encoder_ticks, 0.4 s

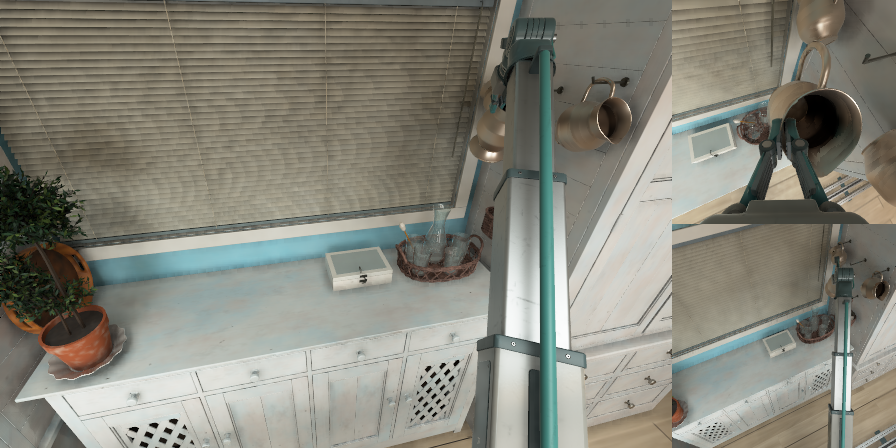R joints 20 125 225 225 1 -79 -13, 904 -312 659, 68 -24 -69, -18 -97 15, 3. Torso joints 702. Base. Head -3 31. Camera 46 165 816, 86 -4 -51, -5 -100 0
2278,3473,225,225,2057,1151,1899,3,702,0,0,2048,2015,2398

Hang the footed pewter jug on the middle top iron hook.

2303,3471,232,232,2070,1165,1881,0,702,0,0,2048,2015,2398
